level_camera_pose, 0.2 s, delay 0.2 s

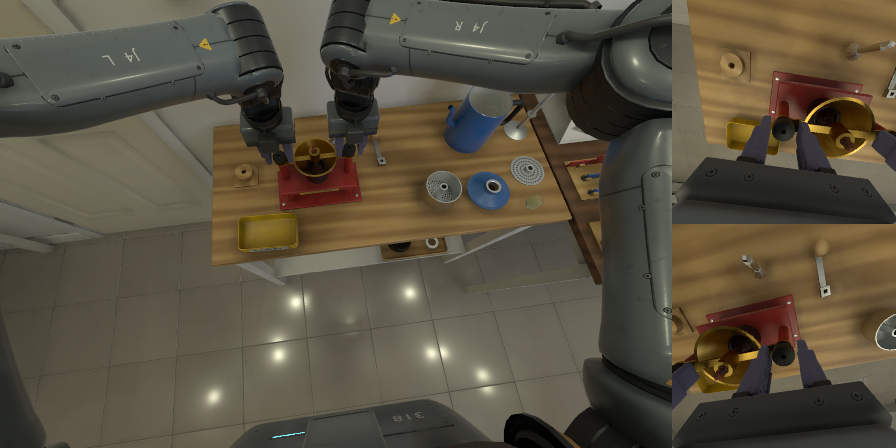R 31 517 353, 0 100 0, 100 0 9, 37. L -127 516 332, 0 100 0, 100 0 9, 37. Base. Camera 1490, 0 95 31, 100 0 0
R508629338500600500600500509037 L468629333500600500600500509037 B500500500

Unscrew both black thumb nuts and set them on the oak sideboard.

R508629338500600500572500430037 L468629333500600500571500430037
